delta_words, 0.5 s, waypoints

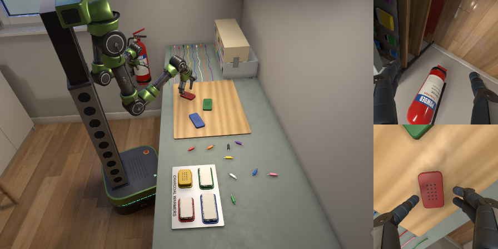R -47 888 1328, 0 100 -1, -60 -1 -80, 64, tips 0 -41 145, 12 40 146, -12 40 146. L -429 948 1726, 18 88 44, -89 33 -30, 126, tips 0 75 145, 12 -74 147, -12 -74 147. Base. Camera 1813, -4 67 75, 100 6 0

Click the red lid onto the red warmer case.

R up 1 away 11 tipaway 1 ccw 1 close 1t500500500i500500500m500500500 L right 0 tipaway 0
